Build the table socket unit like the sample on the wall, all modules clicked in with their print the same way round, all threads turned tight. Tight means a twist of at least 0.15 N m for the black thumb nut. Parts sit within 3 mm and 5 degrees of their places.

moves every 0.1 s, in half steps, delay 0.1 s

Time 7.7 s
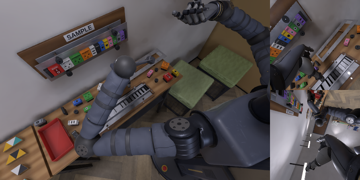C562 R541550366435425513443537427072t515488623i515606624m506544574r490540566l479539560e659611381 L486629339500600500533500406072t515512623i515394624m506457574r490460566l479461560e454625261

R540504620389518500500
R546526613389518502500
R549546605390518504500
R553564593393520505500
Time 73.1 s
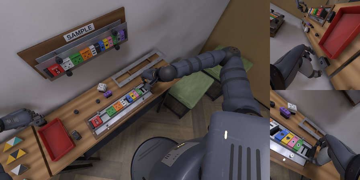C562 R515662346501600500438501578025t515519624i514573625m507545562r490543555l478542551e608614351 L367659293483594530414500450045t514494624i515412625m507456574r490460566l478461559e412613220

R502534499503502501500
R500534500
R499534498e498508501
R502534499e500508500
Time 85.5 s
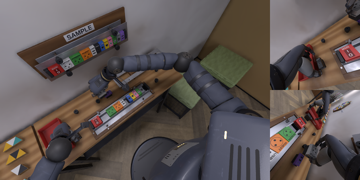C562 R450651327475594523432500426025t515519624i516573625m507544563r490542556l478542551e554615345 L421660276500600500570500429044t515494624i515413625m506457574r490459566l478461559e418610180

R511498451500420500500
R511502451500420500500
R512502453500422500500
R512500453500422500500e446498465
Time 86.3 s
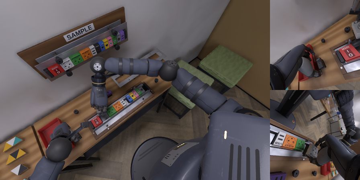C562 R454651305468594487538500408025t515519624i516573625m507544563r489542556l478542551e534612332 L421660276500600500570500429044t515494624i515413625m506457574r490459566l478461559e418610180

R506502470502452499500e457480456
R504512481502470499500e474490471
R501518491500484500500e483498483
R501514497e493500494
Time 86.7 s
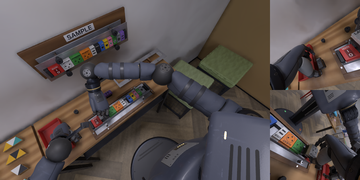C562 R455653300473594479560500420025t515519624i516573625m507544563r489542556l478542551e528610326 L421660276500600500570500429044t515494624i515413625m506457574r490459566l478461559e418610180

R502506499500498500500
R501500502
hold
hold
R500508500500502500500
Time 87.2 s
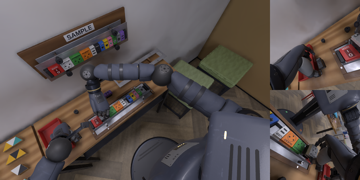C562 R455654300473594479561500421025t515519624i516573625m507544563r489542556l478542551e527610325 L421660276500600500570500429044t515494624i515413625m506457574r490459566l478461559e418610180

R500516500
R500524500
R500528500
R500530500
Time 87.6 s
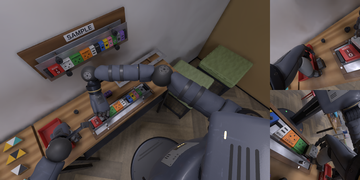C562 R455658300473594479560500420025t515519624i516573625m507545563r489542556l478542551e527613325 L421660276500600500570500429044t515494624i515413625m506457574r490459566l478461559e418610180

R500530500
R500530500501502502500
R500532500
R503534501500502500500
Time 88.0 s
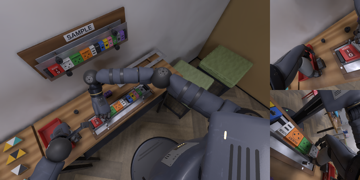C562 R455665300472594480560500420025t515519624i516573625m507545563r489542556l478542551e528616326 L421660276500600500570500429044t515494624i515413625m506457574r490459566l478461559e418610180

R501534502t503520496m500501500r500501500
R500534500t502520496
hold
hold
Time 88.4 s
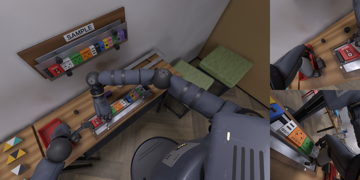C562 R456667300471594479559500419026t512518624i515572624m506545563r490543556l478542551e528618326 L421659276499600500570500429044t515494624i515413625m506457574r490459566l478461559e418610180

hold
R496514501t503516498i502486498 L496512501t500495500i500505500
R496502501t501505500i501495500e497492497 L496524500i500506500
R496500501t500499500i500501500 L496532500499502498500t500495500i500506500
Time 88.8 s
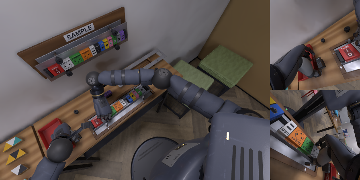C562 R455667300472594479559500419026t513518624i514573625m506545563r490543556l478542551e528617326 L421662276499600500570500429039t515490624i515417625m506457574r490459566l478461559e418610180

R497498499500500500500t500497500i500501500 L497532499t500495500i500506500
R499486498t499496500i500502500 L500526500i500505500
R500468500t500495500i500503500 L500518500t500496500i500505500
R505444507502504499500t501496500i500507500m500499505r500498503l501498503 L500510500t500497500i500505500
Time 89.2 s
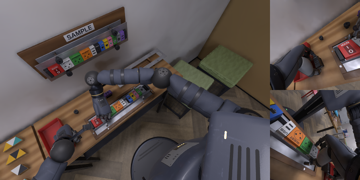C562 R455663300472594479559500419032t512514624i514576625m506545563r490543556l478542551e528615326 L420667276500600500570500428030t515486624i515423625m506457574r490459566l478461559e418611180

R515432518501514497500t502497500m500498507r500497504l501497504e525460527 Lt500496500i500505500e500502500
R541450551504536494500m500498507r500498506l500499503e565466563 Lt500496500i500504500
R566476582505560490500i501501500m500500506l500500502e607480589 Lt501498500
R582494601503574486500t501500500m500500504l500500502e631486591 Lt501490499i501510498m500500498r500500498l501499499
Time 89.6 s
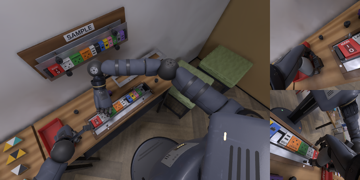C562 R463653310472595489537500407036t514511624i514582625m507543571r490540562l478540555e541609338 L420668276500600500570500428027t515484624i515426625m506457574r490459566l478461559e418611180

R583498605501578485500m500500503r500500502e629488574 L503496501t501483497i502517496m500500497r500500497l501500497
R581498604501576485500r500500502l500500502e627488556 L500484500t502480496i503519495m500500497l501500497
R581498604499576485500r500500502e624488542 L500468500t502479496i503520496m500500497r500500497l501500497
R581498606496578484500r500500502l501500502e618484529 L502444499i502520495m500500497r500500497
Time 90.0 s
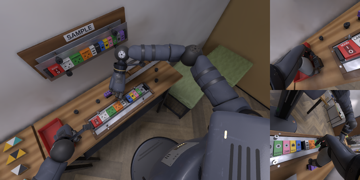C562 R481653333481598504481500402036t515511624i515582625m506543574r490540564l478540557e569606351 L420665276500600500570500428025t515482624i516428625m506457571r490459563l479461556e418611179

R582498608494578485500e614482518 L509426507m500500497l500500498
R582498608492578486500r500500501e602484510 L541436529500502500500m500500497r500500497l500500498
R580500608491576487500l500499501e598490503 L575458555500504500500e473464585
R581500610489576489500e591494497 L596480572500506500500t501479496m500500497r500499497l500499498e471460620
